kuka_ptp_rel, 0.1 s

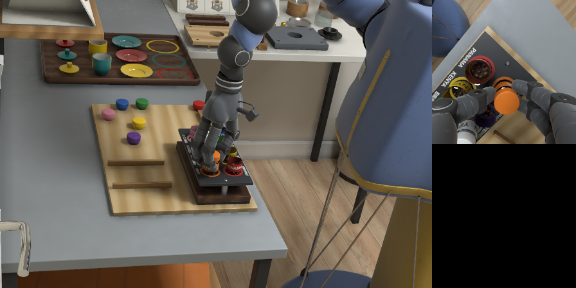R joints 120 -3 -102 107 -66 21 152, 555 270 106, 5 6 -100, 64 77 7, 24, tips 0 -23 175, 15 21 177, -15 25 178. Torso joints 507. Base. Camera 727 1701 960, -10 -86 -49, -99 4 13

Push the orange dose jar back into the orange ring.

PTP_REL {A1 0.94, A2 0.12, A3 0.24, A4 -0.18, A5 0.05, A6 1.02, A7 -0.08}
GRIP(8.8)
